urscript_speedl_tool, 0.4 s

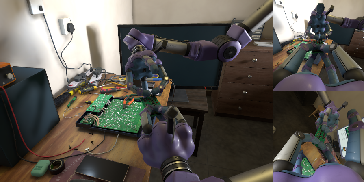R 42 290 508, 18 46 -87, -98 6 -17, 1, tips 0 -9 162, 122 0 174, 0 11 163, -122 0 174. L 46 304 427, -12 -4 99, 69 -72 5, 2, tips 0 10 177, 11 1 178, -1 -11 178, -11 0 177. Camera 506, -1 48 88, 100 3 0

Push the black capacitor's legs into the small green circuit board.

speedl(in_tool([-0.001, 0.002, -0.001, 0.00, 0.00, 0.00]), a=5) # right
rq_move(255) # right
set_thumb([0.000, 0.000, 0.000]) # right
set_index([0.000, 0.000, 0.000]) # right
set_middle([-0.002, -0.004, -0.003]) # right
set_ring([0.003, 0.000, 0.000]) # right
speedl(in_tool([0.000, 0.000, 0.000, 0.00, 0.00, 0.00]), a=5) # left
rq_move(255) # left
set_thumb([0.000, 0.000, 0.000]) # left
set_index([0.000, 0.000, 0.000]) # left
set_middle([0.000, 0.000, 0.000]) # left
set_ring([0.000, 0.000, 0.000]) # left
